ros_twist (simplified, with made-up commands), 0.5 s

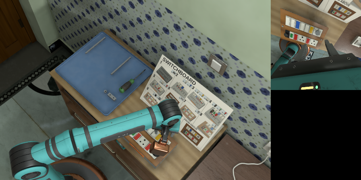R 505 -319 191, 0 0 -100, 41 -91 0, 60. Camera 33 -493 1500, 39 27 -88, 58 -82 0

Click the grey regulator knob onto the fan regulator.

twist: {linear: {x: -0.071, y: 0.065, z: 0.057}, angular: {x: 0.00, y: 0.00, z: 0.00}}
gripper: {position: 0.060}
